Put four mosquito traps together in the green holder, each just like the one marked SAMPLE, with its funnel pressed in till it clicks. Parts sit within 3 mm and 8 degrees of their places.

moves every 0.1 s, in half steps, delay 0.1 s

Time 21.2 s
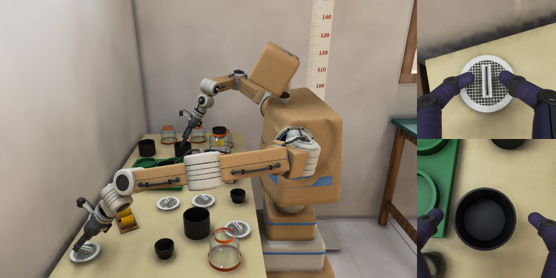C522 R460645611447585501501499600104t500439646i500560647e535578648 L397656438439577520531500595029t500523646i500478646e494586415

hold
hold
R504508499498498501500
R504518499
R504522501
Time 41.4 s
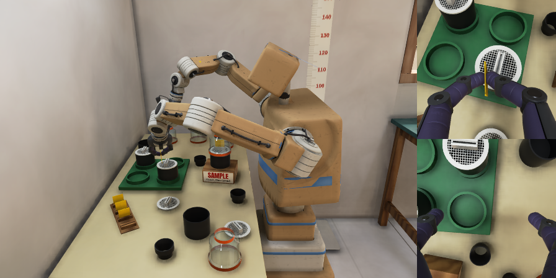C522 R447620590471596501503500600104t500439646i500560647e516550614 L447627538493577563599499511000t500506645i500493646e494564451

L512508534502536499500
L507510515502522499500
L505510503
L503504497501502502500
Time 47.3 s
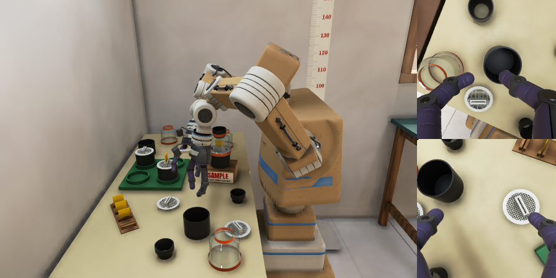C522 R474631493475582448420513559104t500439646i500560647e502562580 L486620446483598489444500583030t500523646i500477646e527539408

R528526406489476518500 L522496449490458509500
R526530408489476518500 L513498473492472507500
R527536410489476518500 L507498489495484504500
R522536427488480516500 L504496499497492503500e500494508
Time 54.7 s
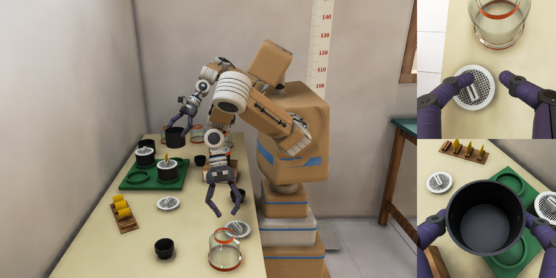C522 R456619568446568451433500574080t500450646i500547647e513563653 L510648456516585449402508484030t500523646i500477646e510550456

R479576561501516502500 L537540524476458505500
R485586546501514502500 L526530517481466506500
R493576525500510500500e490542509 L514518510487478504500
R499558509502506499500e489532499 L506510505492488502500
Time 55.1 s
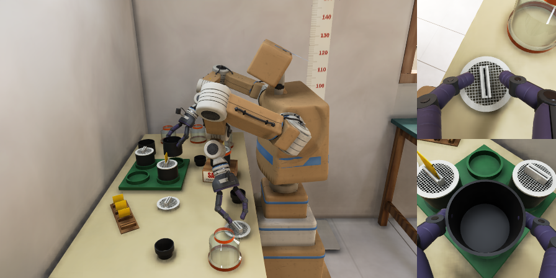C522 R452637578441568456440500580080t500450646i500547647e512574659 L515655460527577442409501459030t500523646i500477646e500559467

R502536501e491526499 L504504499498494501500
R502520499e496514499 L504498499500498500500
R502508499
L502498499
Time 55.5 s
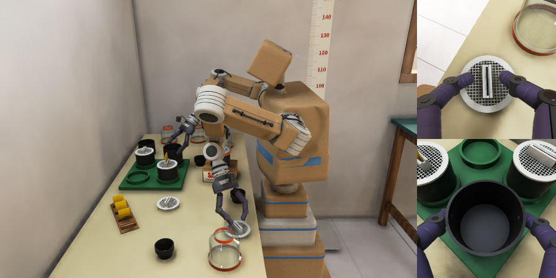C522 R452643579441569458441500581080t500450646i500547647e511577658 L516656460528576442410500457030t500523646i500477646e500560468

hold
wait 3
R504496499 L502498499
R503496497
hold
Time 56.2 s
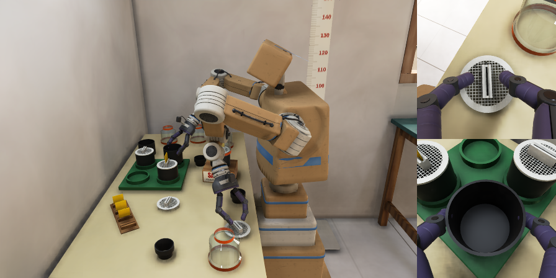C522 R452643578441569457441500581080t500450646i500547647e510577658 L515656460528577442410500457030t500523646i500477646e500560467

R502496499
L502498499
hold
R502498499
R502502499498502501500
R502506499
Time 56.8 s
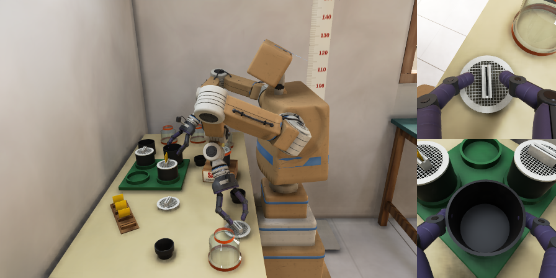C522 R452643578441568457442500581080t500450646i500547647e510578658 L515656460528577442410500457030t500523646i500477646e500560467

R502508499
R502508499
R502508499
R502510499
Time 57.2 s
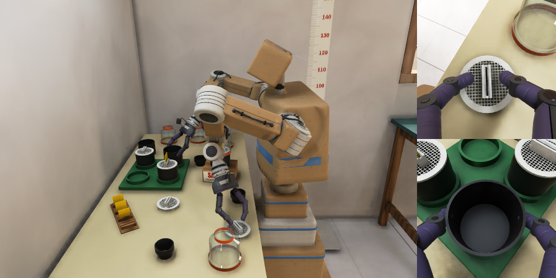C522 R452645578440568457442500581080t500450646i500547647e510579658 L515656460528577442410500457030t500523646i500477646e500560467

R502510499
R502508499
R504506499
R504504499
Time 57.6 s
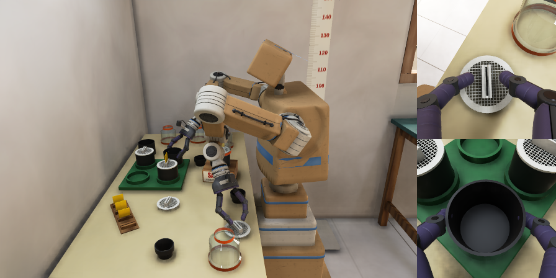C522 R451648578440568458442500582080t500450646i500547647e510581658 L515656460528577442410500457030t500523646i500477646e500560467

R502502499
hold
hold
Rt500512500i500482499 L502508499
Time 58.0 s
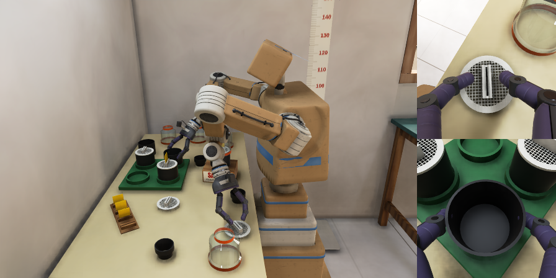C522 R452648578440568457442500581080t500450646i500547647e510581658 L515656460528577442410500457030t500523646i500477646e500560467

R502498501t500503500i500496500 L502518499
Rt500498500i500502500 L502522499
R502494499t500497500i500504500 L502520499t500496500i500504500
R502488499t500494500i500507500 L502514499
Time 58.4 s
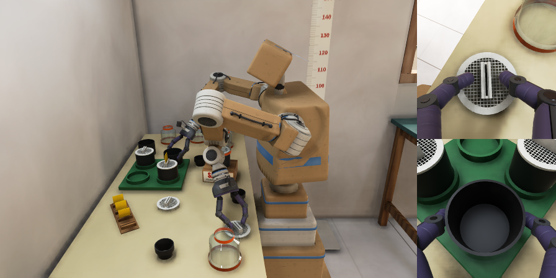C522 R452648578440568457442500581085t500448646i500549647e510581658 L515660460528576442410500457029t500523646i500478646e498564468

R502478499t500489500i500513500 Lt500496500
R501460502500502500500t500492500i500510500 Lt500496500i500504500
R496446507502504499500t500496500i500506500 Lt500496500i500504500
R477440528502510499500 L502496499t500496500
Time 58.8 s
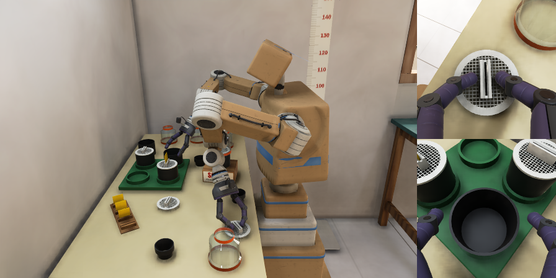C522 R451641579440568458443500582105t500439646i500560647e511576658 L515661460528577442410500457018t500517646i500483646e497565468

R456442549501516498500t500501500 L502494499t500496500i500504500
R445460565501518498500 L502488501t500496500i500504500e504490505
R439480573500518500500 L501482502500506500500t500496500e507482508
R436494578500518500500 L492472509500518500500t500496500i500504500e510472518
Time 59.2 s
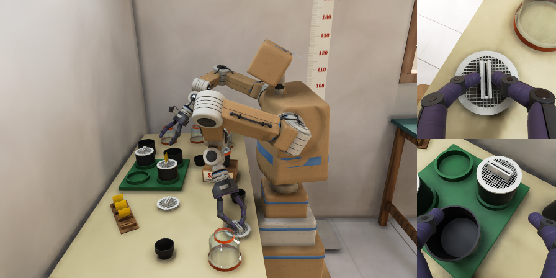C522 R439632592436569466454500589104t500439646i500560647e514573661 L515659460527577442409500458011t500513646i500486646e498562469

R435504576502518499500 L482462518500532500500t500497499i500506498e513464536
R435512576502518501500 L468454533500546500500t500492496i500513494e526446565
R437520574501518502500 L457452544500554500500t500488494i500519491e533444574
R437526576499518504500 L451452552500558500500e534454565
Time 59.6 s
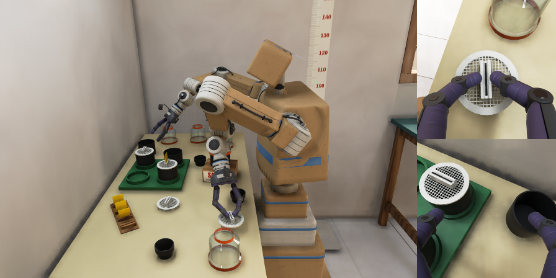C522 R424635609433570475466500594104t500439646i500560647e513576661 L508650466507577436401500489008t500512645i500487646e504552481

R440530571501518504500 L449454553500560500500t500488495i500518492e535458554
R452530556501516504500 L452458554500562500500e546454555
R464528540501514504500 L454462556500560500500e548458546
R480524523501510502500 L455464558500560500500e540468528
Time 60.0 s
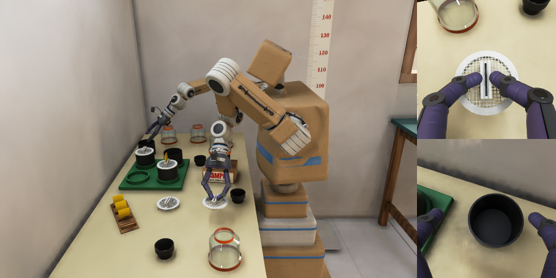C522 R413642622429569483477500597104t500440646i500560647e510581660 L496641479478577439406501534008t500511645i500487646e513542492

R492516509499508502500 L457466557501560502500
R499506502 L457466557502562501500
R502500499501502502500 L457466559502562499500
L458468561500560500500
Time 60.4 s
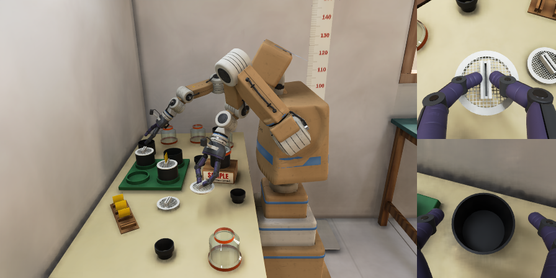C522 R411645624428568485480500598104t500440646i500560647e510583659 L485634493454577456431501573008t500511645i500487646e519537493

L460470560501558502500
L460472562502562501500
L462472562502562501500
L464474561501560502500
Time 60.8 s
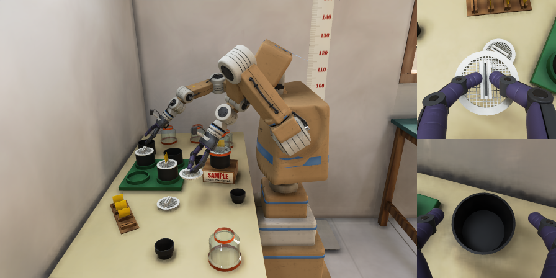C522 R411645624428568486480500598104t500440646i500560647e510583659 L475628507439577480470501595008t500511645i500487646e521535485

L463476564500560500500
L465478565502562499500
L466480567502562499500
L466480567502562501500
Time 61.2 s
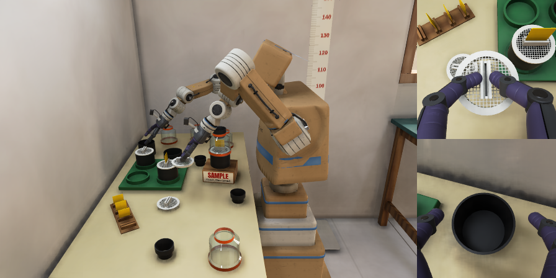C522 R411645624428568486480500598104t500440646i500560647e510583659 L467624523437577509516501599008t500511645i500487646e517538473

L468482566502560501500
L469484570502562499500e470540455
L471488569502562499500e470540469
L472490573504562499500e468542483
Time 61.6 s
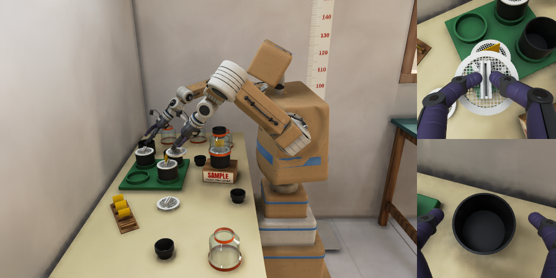C522 R411645624428568486480500598104t500440646i500560647e510583659 L460621539447577535557501582008t500511645i500487646e511545465

L473494575504562499500e465542500
L475498575502562499500
L477502576502562499500
L478510578502562499500e465540557
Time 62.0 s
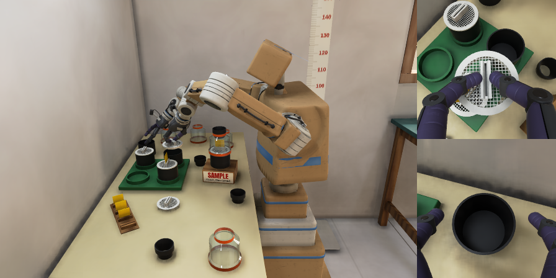C522 R411645624428568486480500598104t500440646i500560647e510583659 L454620556469577555588501548008t500511645i500487646e504552469

L480518579502560499500e466546575
L485534576502558499500e466560588
L488552571502554499500
L493556546502540501500
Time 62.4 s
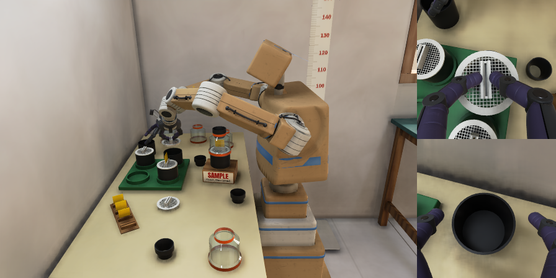C522 R411645624428568486480500598104t500440646i500560647e510583659 L451628573496578563600500506008t500511645i500487646e497564488

L501552523502528501500
L502536506502514501500
L502520501502504499500
L504508499
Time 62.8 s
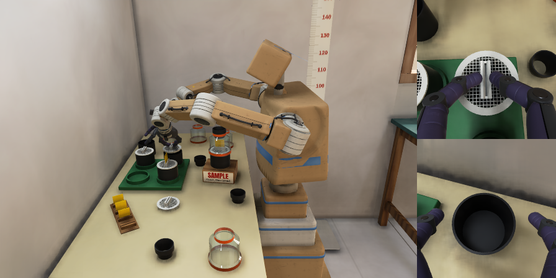C522 R411645624428568486480500598104t500440646i500560647e510583659 L450636577505577564600500492008t500511645i500487646e495572494

hold
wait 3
L503496497
L505496494
hold
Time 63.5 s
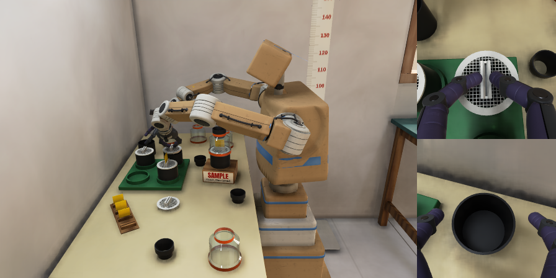C522 R411645624428568486480500598104t500440646i500560647e510583659 L450637577505577564600500493008t500511645i500487646e495572494

L503496497
hold
hold
hold
L506500498
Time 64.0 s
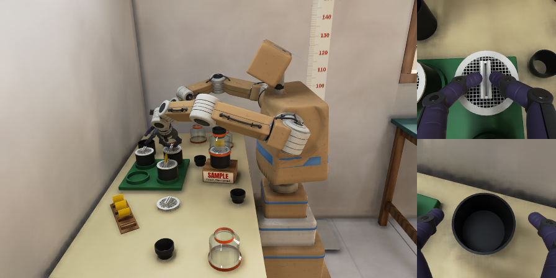C522 R411645624428568485480500598104t500440646i500560647e510583659 L451637576505577564600500493008t500511645i500487646e495572493

L506502498500502500500
L504504499
L503506497
L503508497
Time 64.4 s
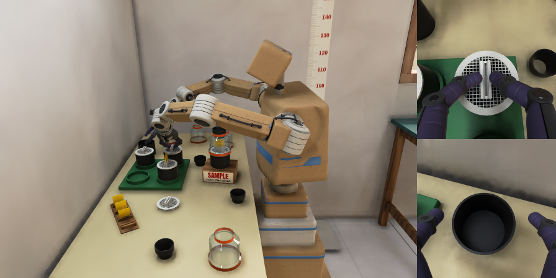C522 R411645624428568486480500598104t500440646i500560647e510583659 L451638577506577564600499492008t500511645i500487646e495573494

L503508497
L503506497
L503504497
hold
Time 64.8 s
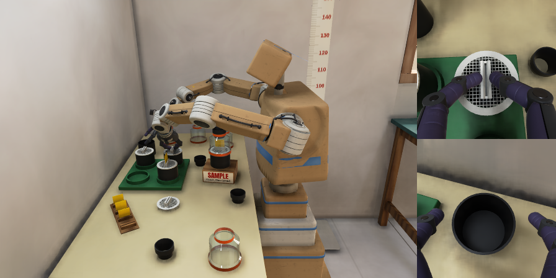C522 R411645624428568486480500598104t500440646i500560647e510583659 L451640576505577564600500492007t500511645i500487646e495573494

hold
R501506498 Lt500492497i500512496
R501516496502500499500 Lt500498499i500503499
R501522496 L503498497t500502500i500499500
R503522497 L503496497t500504500i500496500
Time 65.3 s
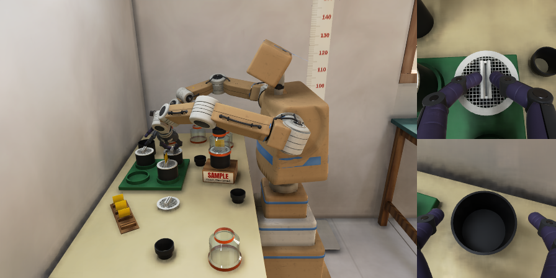C522 R411648623428568486480499598104t500440646i500560647e509585658 L451640576505577564600500492009t500512646i500487646e495573494

R504522499 L504488499t500508500i500493500
R504520499t500506500i500495499 L503478497t500510500i500490500
R503512497t500512500i500489499 L501460491496494499500t500507500i500494500
R503504497i500489500 L497444482493484496500t500499500i500500501
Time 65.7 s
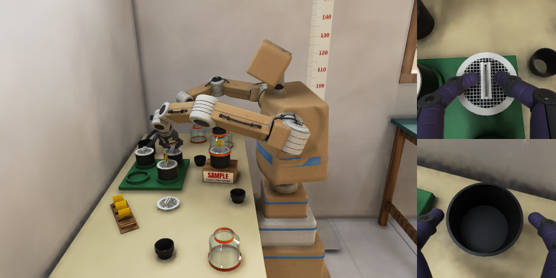C522 R411653624428568486480499598099t500442646i500558647e509588658 L451637576505577563600499493025t500521646i500479646e496570493

Rt500508500i500488500 L490440459484470490500t500493499i500508499
R502494499t500504500i500494500 L481444431478458488500t500496500i500503500
Rt500496501i500494501 L474462414476452489500t500500501
R501492498t500503501i500484500 L472482408478448488500t500495498i500509497
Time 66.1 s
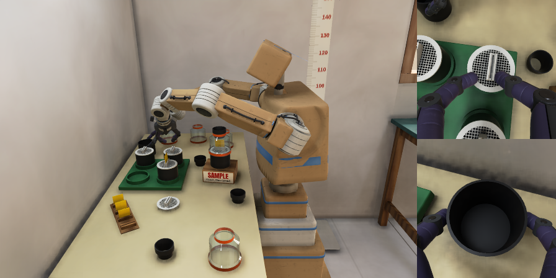C522 R411653624428568486480499598084t500450646i500550646e509588658 L447625565496584553598493518018t500517645i500483646e500559490

R501486498t500512500i500475498 L471494404478446490500t500499501i500502501
R503476497500498500500t500516500 L471502404479446494500t500495498i500507498
R505458494t500522498i500474496 L471510404480444498500t500502501i500497501
R503438489500498500500 L471514404483442499500i500498501
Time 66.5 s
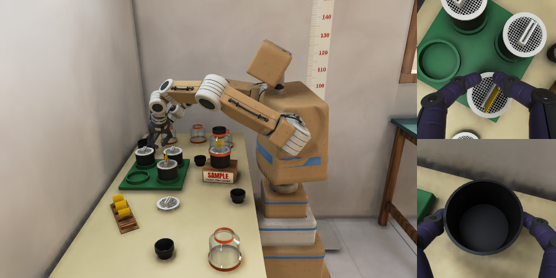C522 R411650623428568485479499598081t500448646i500546647e509585659 L440625545483592536582493557011t500515645i500487645e502554486

R504418472500498500500 L471518404486442502500t500502501
R505408455500496500500t500518499i500472496 L470522407487442506500
R506408438500494500500 L471524406488442508500e486522481
R505418427500494500500 L471526406491444511500e481528479
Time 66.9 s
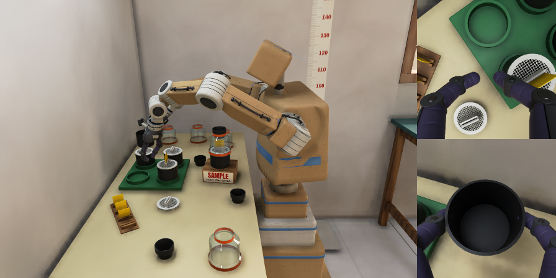C522 R412633616428568483477500597081t500449646i500547647e509575655 L433630524470594517550501587016t500516646i500484647e501555480

R505430413501494498500 L471532406491442513500e482534474
R506442404501494498500 L472534408495442516500e482534476
R507456400500494500500 L473534410496446520500e485532477
R508464395501492502500 L473538410496444522500
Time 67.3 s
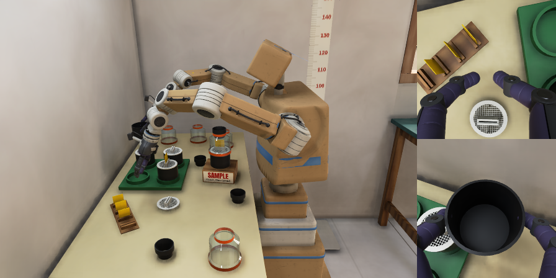C522 R412619597430569480472500596081t500449646i500547647e506568641 L425637503458591497509508599016t500516646i500484647e498561473

R510478395500492500500 L472540414499446525500
R509488393500492500500 L474542420502450527500e481552479
R508502389500492500500 L480538435502456527500e482554482
R507518393501492502500 L488532453503466522500e486542494
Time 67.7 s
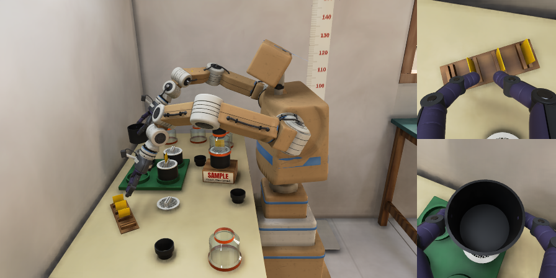C522 R414616574431569476467499594081t500449646i500547647e503566624 L419646485447582478469505595016t500516646i500484647e495570468

R508536402499494502500 L495522476501478516500
R509552412498494501500 L500510492501488510500
R508570429498494501500 L502504501499494504500
R505578446501494502500
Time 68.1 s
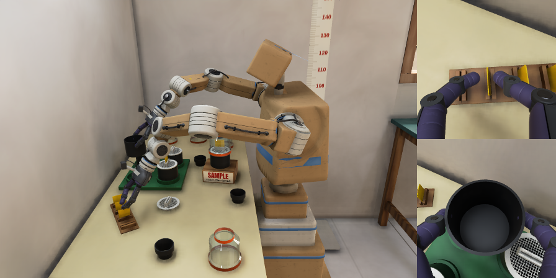C522 R415625552433569473462500593081t500449646i500547647e501574609 L417650480443577471455500589016t500516646i500484647e494573468

R504572472
R505560488 L502496501
R504538499
R505520503498498501500
